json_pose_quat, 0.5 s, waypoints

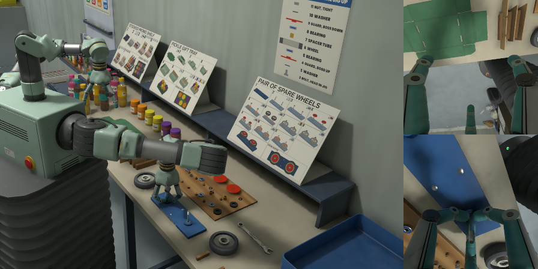R 318 -296 10, 0 1 -100, -14 99 1, 10, tips 0 -12 133, 12 7 133, -11 7 133. L 479 192 250, 0 0 -100, 0 -100 0, 142, tips 0 82 147, 71 -41 147, -71 -41 147. Base. Camera -640 -1026 923, 76 46 -46, 54 -84 4
{"right": {"position": [0.318, -0.296, 0.010], "rotation": [0.002, 0.071, -0.997, -0.003], "gripper": 0.010, "thumb": [0.000, -0.012, 0.133], "index": [0.012, 0.007, 0.133], "middle": [-0.011, 0.007, 0.133]}, "left": {"position": [0.479, 0.192, 0.250], "rotation": [0.001, -1.000, 0.000, 0.001], "gripper": 0.142, "thumb": [0.000, 0.082, 0.147], "index": [0.071, -0.041, 0.147], "middle": [-0.071, -0.041, 0.147]}, "base": [0.000, 0.000, 0.000]}

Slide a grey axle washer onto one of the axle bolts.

{"right": {"position": [0.318, -0.296, 0.009], "rotation": [0.000, 0.071, -0.997, 0.001], "gripper": 0.015, "thumb": [0.000, -0.015, 0.133], "index": [0.015, 0.008, 0.133], "middle": [-0.014, 0.009, 0.132]}, "base": [0.001, 0.000, 0.000]}
